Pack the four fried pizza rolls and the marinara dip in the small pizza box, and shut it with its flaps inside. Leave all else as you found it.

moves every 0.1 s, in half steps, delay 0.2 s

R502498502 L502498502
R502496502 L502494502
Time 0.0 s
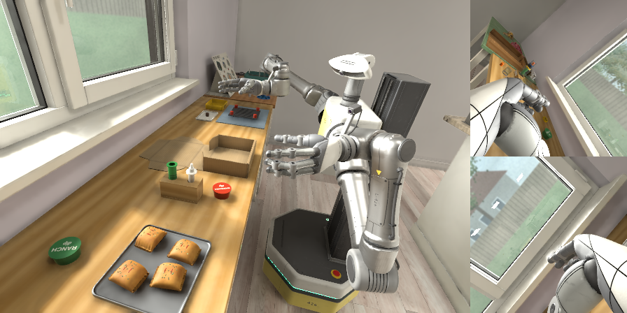C529 R502555501429508430430503571104t509490633i525612635m507613635r489613631e556542601 L529555368404507529529499596103t509510633i525388635m506387635r489387631e600631348

R502486502e500490500 L502486502e500490500
R502474502e498478500 L504474502e500478502
R504464502e498466498 L504464502e500468504
R504456502e500458500 L504454502e500458500
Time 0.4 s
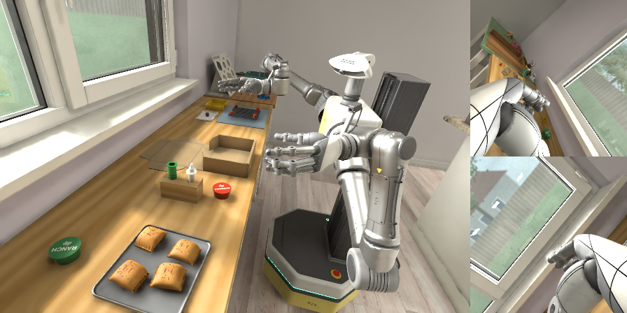C529 R502551501429508430430503571104t509490633i525612635m507613635r489613631e556539601 L529551368404507529529499596103t509510633i525388635m506387635r489387631e600628348

R502446502e502452500 L502446502e498446494
R502446502e502454500 L502446502e498448494
R502450502e500456500 L502450502e498454498
R502454502e498456500 L502454502e500458500
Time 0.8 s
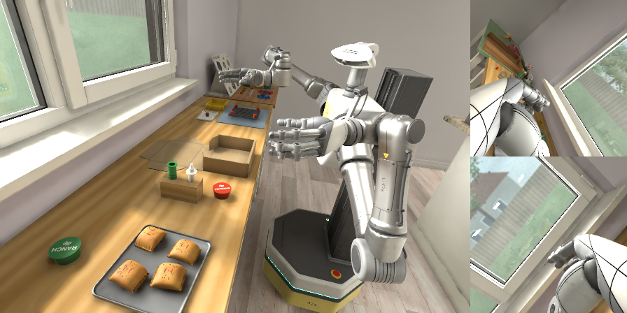C529 R502541502429508430430503571104t509490633i525612635m507613635r489613631e557530601 L529541368404507529529499596103t509510633i525388635m506387635r489387631e600617347

R504456502e498458498 L502456502e500460502
R504456502e498458498 L504456502e500460502
R502452502e500456500 L504452502e500454500
R502452502e500456500 L502452502e500454498
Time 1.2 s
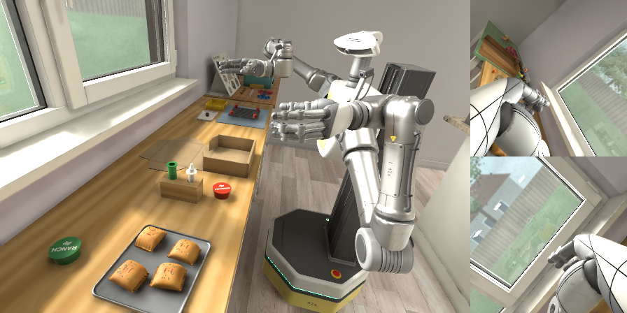C529 R502531501429508430430503571104t509490633i525612635m507613635r489613631e557520601 L529531368404507529529499596103t509510633i525388635m506387635r489387631e599607347

R502458502e498460498 L502456502e500460502
R502456502e498458498 L502456502e500460502
R504454502e498458498 L502454502e500458500
R504454502e500458500 L504454502e500458500
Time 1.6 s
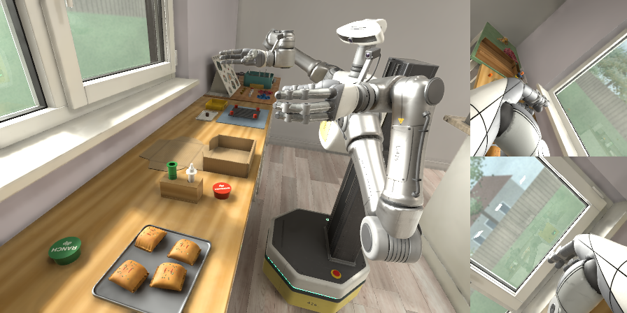C529 R501522502429508430430503571104t509490633i525612635m507613635r489613631e557510601 L529522368404507529529499596103t509510633i525388635m506387635r489387631e600598347

R502458502e498460498 L504456502e500460502
R502458502e498458498 L502456502e500460502
R502458502e498458498 L502456502e500462502
R504462502e496462498 L504462502e502468506
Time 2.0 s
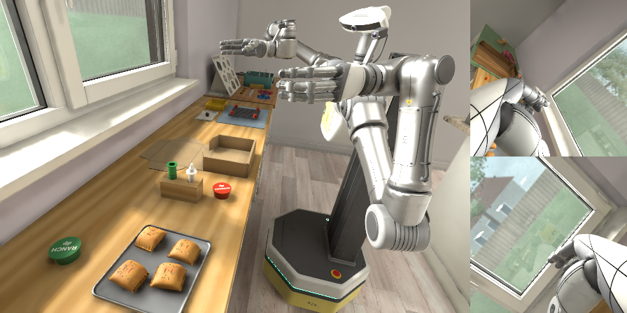C529 R502513501429508430430503571104t509490633i525612635m507613635r489613631e557501601 L529513368404507529529499596103t509510633i525388635m506387635r489387631e600589347

R504472502e496472498 L504472502e503480508
R502486502e498486498 Le502490506
R502496502 L502494502
hold
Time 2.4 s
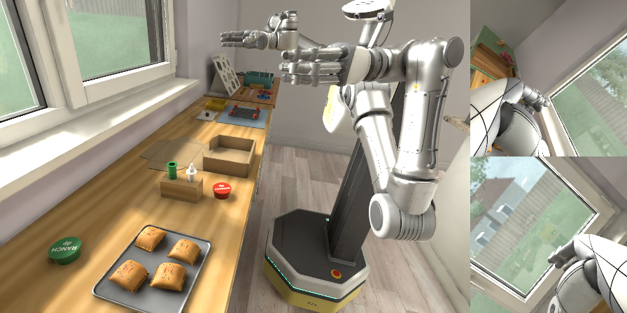C529 R502508501429508430430503571104t509490633i525612635m507613635r489613631e556495601 L529508368404507529529499596103t509510633i525388635m506387635r489387631e600584348

hold
hold
B499504500
B496513501
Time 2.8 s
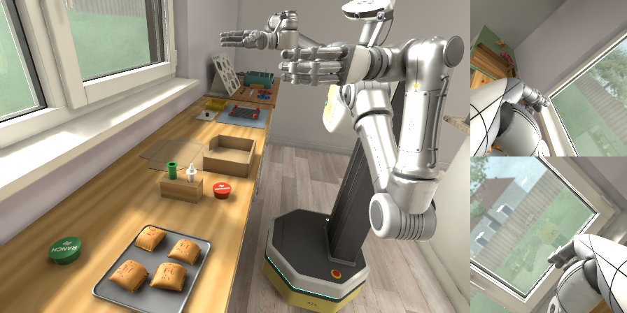C529 R502508501429508430430503571104t509490633i525612635m507613635r489613631e556495601 L529508368404507529529499596103t509510633i525388635m506387635r489387631e600584348

B491525501
B487537502
B484547503
B482555503
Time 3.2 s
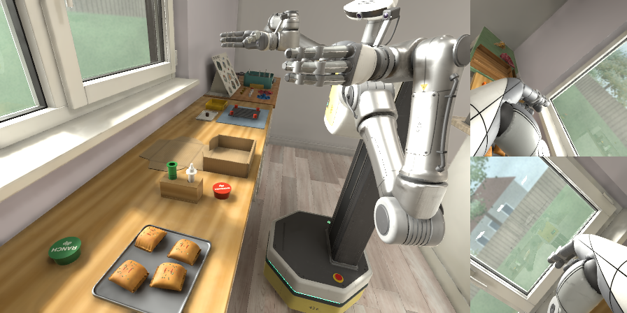C529 R503508489429508430430503571104t509490633i525612635m507613635r489613631e557495591 L531508355404507528528499596103t509510633i525388635m506387635r489387631e602584338

B481559503
B481559503
B482556504
B483551503
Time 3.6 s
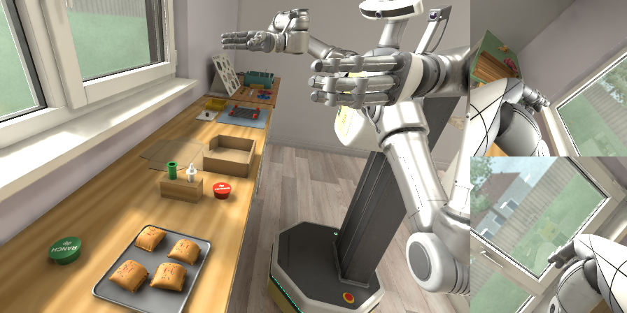C529 R505508463430509429429503570104t509490633i525612635m507613635r489613631e558495564 L533508330404507527527499596103t509510633i525388635m506387635r489387631e605584312

B485543502
B489532502
B494520502
hold
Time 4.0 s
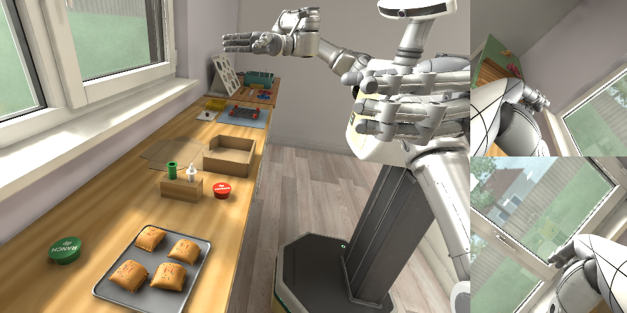C529 R507508441430509429429503570104t509490633i525612635m507613635r489613631e559495545 L537508308404507527527499596103t509510633i525388635m506387635r489387631e608583292

hold
hold
hold
hold
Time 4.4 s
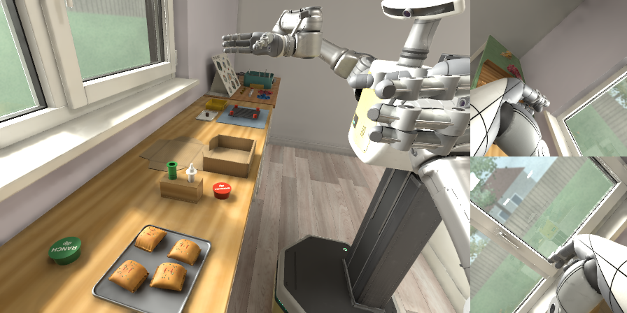C529 R507508442431508429429503570104t509490633i525612635m507613635r489613631e559495543 L537508309404508527527499596103t509510633i525388635m506387635r489387631e608583289

hold
hold
hold
hold
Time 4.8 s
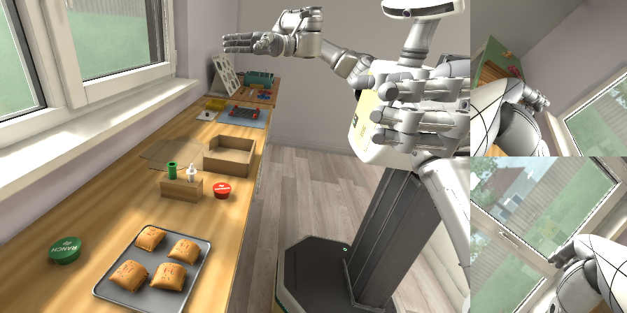C529 R507508441431509429428503570104t509490633i525612635m507613635r489613631e559495542 L537508308404507527527499596103t509510633i525388635m506387635r489387631e609584290

hold
hold
Ri498500500m499491500r500498500
Ri496500500m498468493r499474500
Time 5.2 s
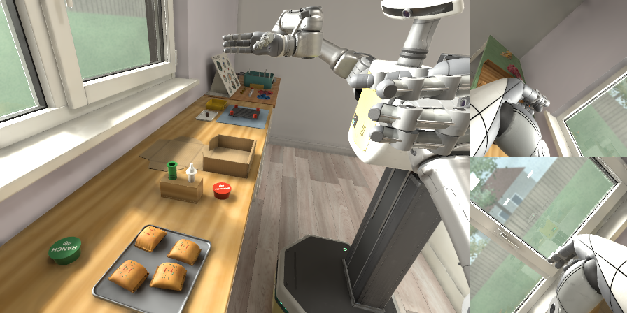C529 R507508441431508429428503570104t509490633i525612635m507613635r489613631e559495542 L537508308404507527527499596103t509510633i525388635m506387635r489387631e609583290

Ri493500500m499444471r499442481
Ri494500500m501450453r500438454
Rm503471456r501464447
Rr501488465
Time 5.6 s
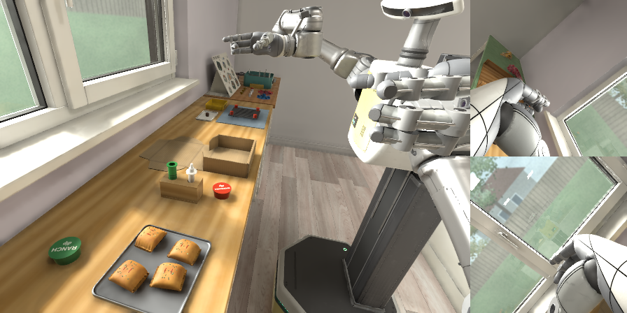C529 R507508441431508429428503570075t509490633i517612635m506551596r488547598e559495542 L537508308404507527527499596103t509510633i525388635m506387635r489387631e609583290

Rm500498491r501498487
Ri499500500r501500493
hold
Li499500500m500502500
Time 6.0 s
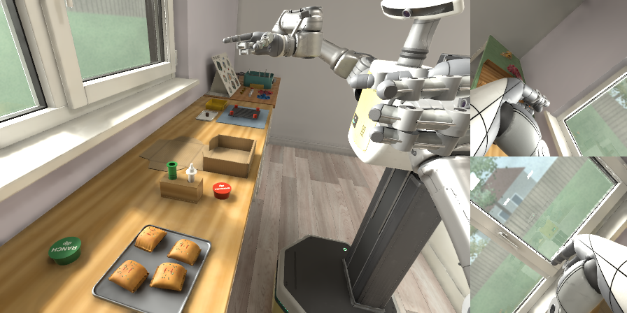C529 R507508441431508429428503570074t509490633i516612634m506547581r489543573e559495542 L537508308404507527527499596103t509510633i525388635m506387635r489387631e609583290

Li497500500m499521498r500511501
Li494500500m499547484r499545493
Li493500500m500557458r499563468
Lm501540455r500552443
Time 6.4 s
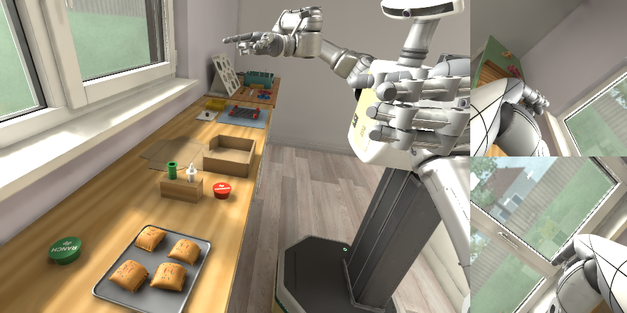C529 R507508441431508429428503570073t509490633i516612634m506547581r489544571e559495542 L537508308404507527527499596087t509510633i520388635m505425625r488420629e609583290

Lm501516469r500523451
Lm501504488r501504474
Lm500501493
Rt500502501i500497501 Lm500500495
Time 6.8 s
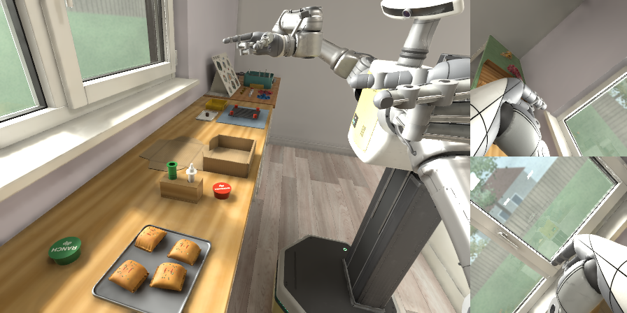C529 R507508441431508429428503570073t509490633i516612634m506547581r489544571e559495542 L537508308404507527527499596072t509510633i517389635m507453585r488457573e609583290

R498506504502498500500t501506501i500493501
R491516509504496498500t501509501i500490501
R479534516509494493500t501510500i500490500
R466552523515490489500i500491500
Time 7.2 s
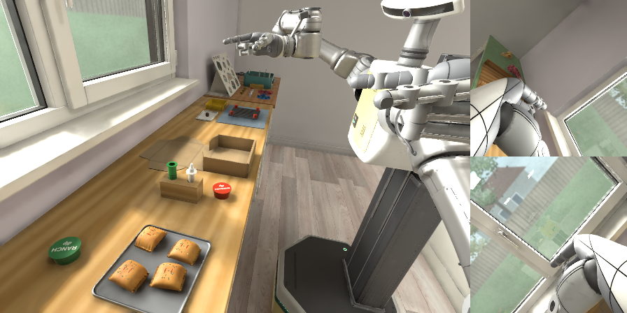C529 R505511442432511427427502569062t510496634i516602636m506547581r489544571e559496543 L537508308404507527527499596072t509510633i517389635m506453581r489457572e609583290

R454568530519486484500i500490500
R447578535521484484500t500502499i500490500
R445582535523482484500t501506500i500489500e521522534
R445584533525482482500t501509500i500489500
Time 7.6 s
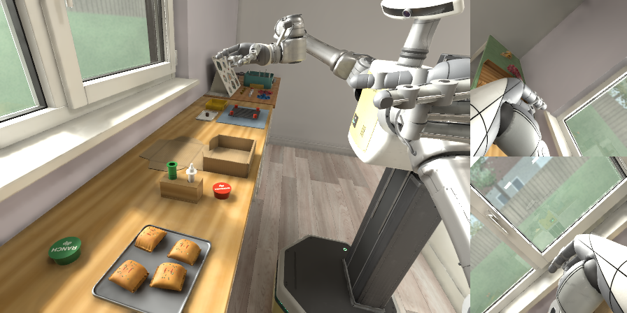C529 R495527448442528424421501561049t511503634i516589636m506547581r489544571e563502551 L537508308404507527527499596072t509510633i517389635m506453581r489457572e609583290

R443584533525482482500t502510500i500490500
R443586533525482482500t502510500i500495500
R441584535525482482500t502510500i500497500
R443584535523484482500t502509500i500498500e487496483
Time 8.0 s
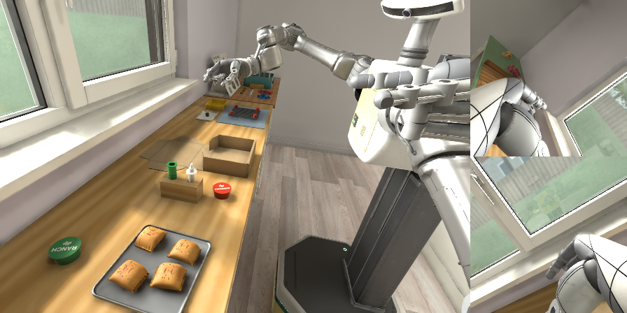C529 R483546454457549424414503550032t513515634i516579636m506547581r489544571e565506555 L537508308404507527527499596072t509510633i517389635m506453581r489457572e609584290

R443584533523484482500t499498500i500497500
R442586531525482482500t500508498i501486497m500500498r500500498
R440584531525482484500t500501500i500499500m500500499r500499500
R440584531525484484500t501504500r500500501
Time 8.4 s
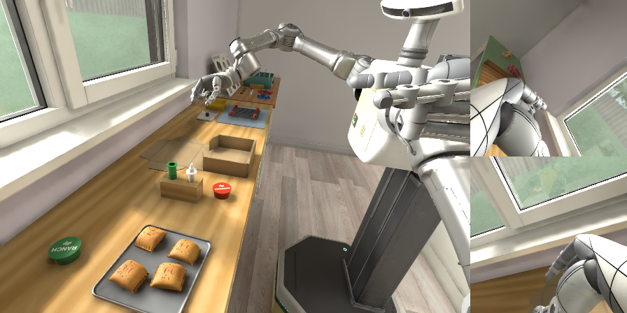C529 R470566461475566430408507540020t514522633i517571634m506547579r489544570e561505550 L537508308404507526526499596072t509510633i517389635m506453581r489457572e609584290

R440584531523484484500i499507501m500500501r500500501
R440584531523482484500
R444582531523484484500
R450576526521486486500
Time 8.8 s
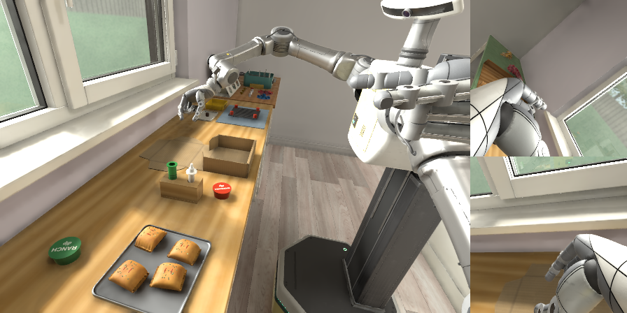C529 R458585468492580440405513529022t514524634i516577635m507547580r489544571e553515543 L537508308404507527527499596072t509510633i517389635m506453581r489457572e609583290

R463560519515488489500
R477542512511492493500
R489520507
R496506504502500500500
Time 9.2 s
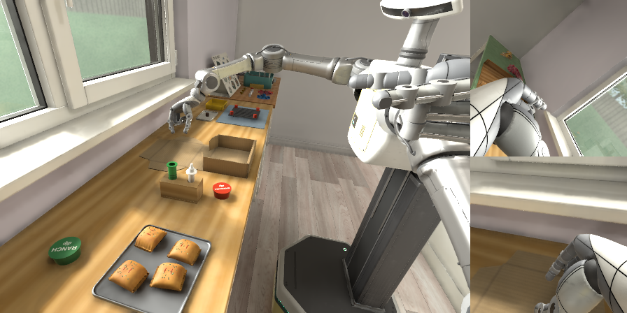C529 R451597472503586449404517523022t514524634i516578635m507547580r489544571e547529536 L537508308404507527527499596072t509510633i517389635m506453581r489457572e609584290

hold
hold
hold
hold
hold
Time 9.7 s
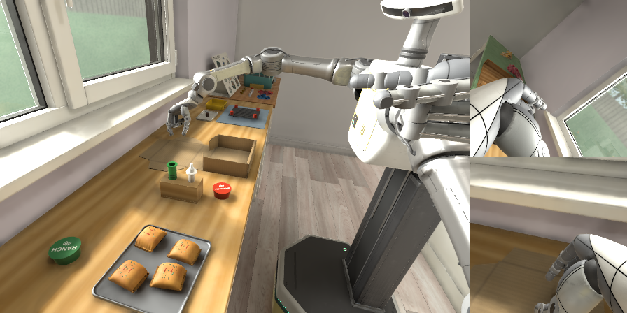C529 R450597472503586449404517523022t514524634i516578635m507547580r489544571e547530535 L537508308404507527527499596072t509510633i517389635m506453581r489457572e609584290

R504496502
hold
R504496502
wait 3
L500500504
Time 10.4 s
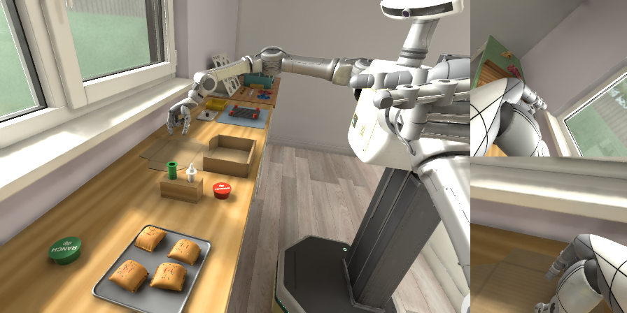C529 R450597472503586449404517524022t514524634i516578635m507547580r489544571e547529535 L537508308404507527527499596072t509510633i517389635m506453581r489457572e609584290

L495502506500504498500
L485504511502508498500e484504503
L475508518502512496500e474506504
L468512525501514494500e466506507
L458514532503518492500e464506505
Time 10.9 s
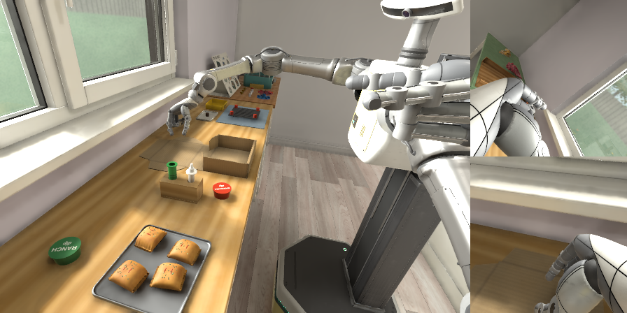C529 R451597472503586449404517524022t514524634i516578635m507547580r489544571e547530535 L534509310405508530530498595072t509510633i517389635m506453581r489457572e606584290

L451518538503524492500e457508512
L446520547503528490500e449508512
L441522557501530488500e441506515
L436522570501532488500e435504517
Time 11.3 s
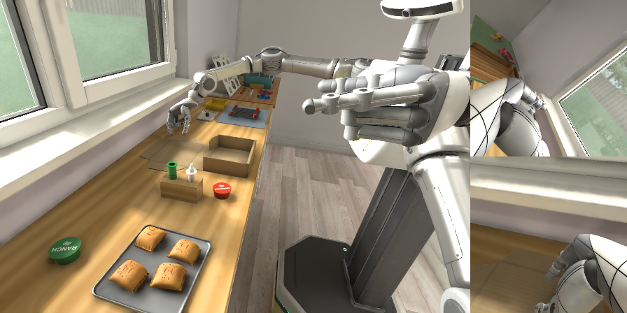C529 R450597472503586449404517524022t514524634i516578635m507547580r489544571e547529535 L523514319413514547546493588072t509510633i517389635m506453581r489457572e597586292

L432522580499536488500e430504522
L429522592499540488500e424502524
L430522604497544486500e420498527
L435522616495546486500e418492531
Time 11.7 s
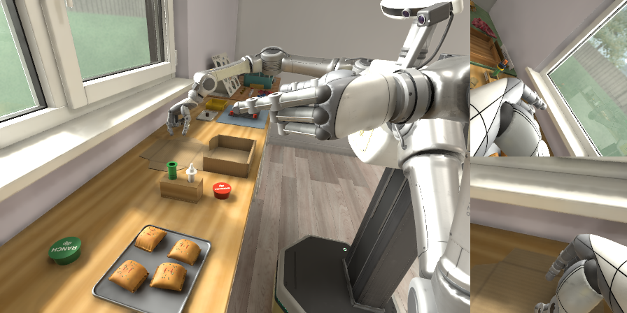C529 R450597472503586449404517524022t514524634i516578635m507547580r489544571e547529535 L508520337430522568567488573072t509510633i517389635m506453581r489457572e582586297

L440522627495546486500e415490537
L445524639493548487500e411486542
L452524646489550489500e411478544
L462524652485550489500e413472545
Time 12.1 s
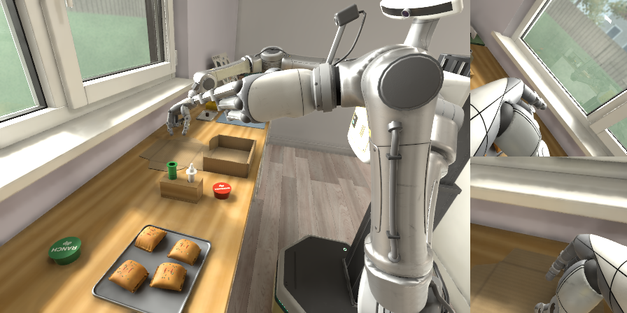C529 R450597472503586449404517524022t514524634i516578635m507547580r489544571e547529535 L496526364459531586586482548072t509510633i517389635m506453581r489457572e564583304

L473524653483548489500e414464549
L483528656481548490500e416460553
L491534653479548490500e418454555
L500538648477546490500e424450554
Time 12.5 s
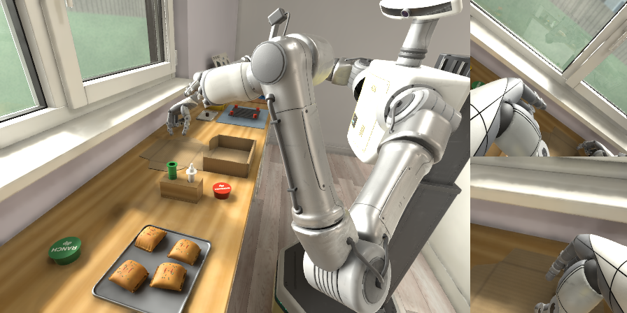C529 R450597472503586449404517524022t514524634i516578635m507547580r489544571e547529536 L491531392490542590596479521072t509510633i517389635m506453581r489457572e546576314

L508542640475542490500e428444556
L513546629471540492500e434440556
L516552617469536495500e440436555
L517556603469534495500e447436557
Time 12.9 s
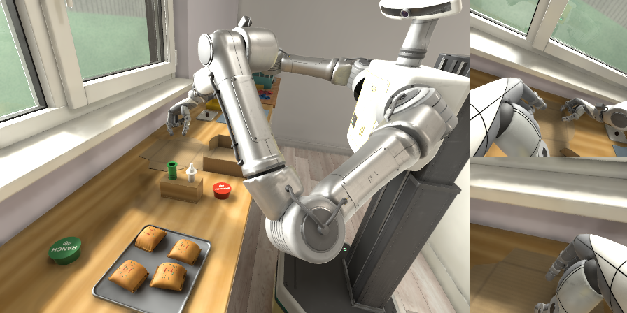C529 R450597472503586449404517524022t514524634i516578635m507547580r489544571e547529536 L492542426525559577595472490072t509510633i517389635m506453581r489457572e531564326

L515560587467530495500e452432554
L512562571468526497500e460428549
L509562555468522499500e466430549
L503560540466518501500e472430545
